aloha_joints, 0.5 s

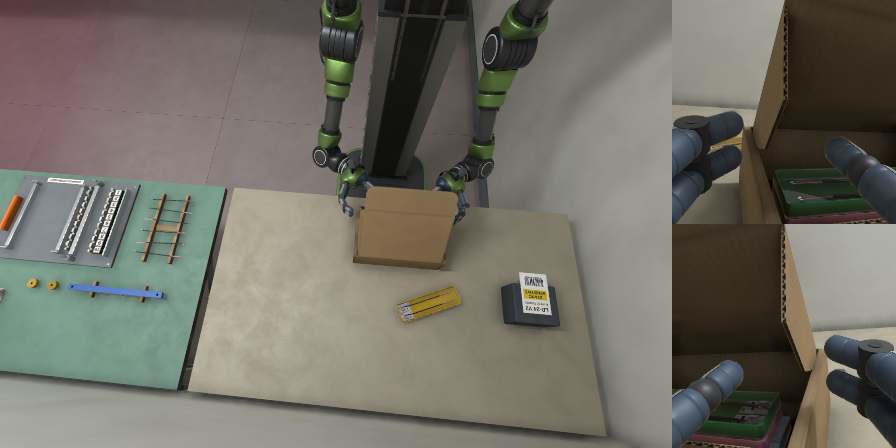R joints 12 -10 46 113 -82 -60, 415 -124 113, 96 25 12, 26 -97 -4, 50, tips 0 -34 145, 12 33 146, -12 33 146. L joints 11 -10 46 114 -82 -61, 414 124 113, 96 -24 12, -25 -97 4, 50, tips 0 34 146, 12 -33 146, -12 -33 147. Torso joints 798. Base. Camera 803 -155 995, -35 -4 -94, -9 100 -1
[0.190, -0.179, 0.797, 1.994, -1.426, -1.063, 0.39, 0.000, 0.034, 0.146, 0.012, -0.033, 0.146, -0.012, -0.033, 0.147, 0.201, -0.176, 0.798, 1.974, -1.434, -1.046, 0.39, 0.000, -0.034, 0.145, 0.012, 0.033, 0.146, -0.012, 0.033, 0.146, 0.798, 0.000, 0.000, 0.000]

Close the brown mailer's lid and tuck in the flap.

[0.134, -0.429, 1.196, 1.985, -1.440, -1.065, 0.40, 0.000, 0.034, 0.146, 0.012, -0.034, 0.146, -0.012, -0.033, 0.146, 0.599, -0.186, 1.145, 1.466, -1.538, -0.369, 0.40, 0.000, -0.034, 0.145, 0.012, 0.033, 0.146, -0.012, 0.033, 0.146, 0.798, 0.000, 0.000, 0.000]
